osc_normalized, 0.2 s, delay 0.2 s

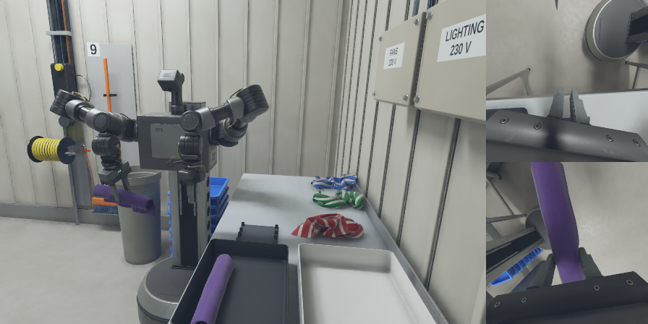R 474 -79 127, -25 7 -97, 92 -28 -26, 44. L 476 204 128, 0 0 -100, -96 29 0, 13. Base. Camera 1530 543 558, -96 -14 -25, -15 99 1

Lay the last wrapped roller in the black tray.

[0.000, 0.000, 0.000, 0.000, 0.000, 0.000, 0.30, -0.003, 0.001, 0.001, 0.000, 0.000, 0.000, 0.77, 0.041, 0.000, 0.000]
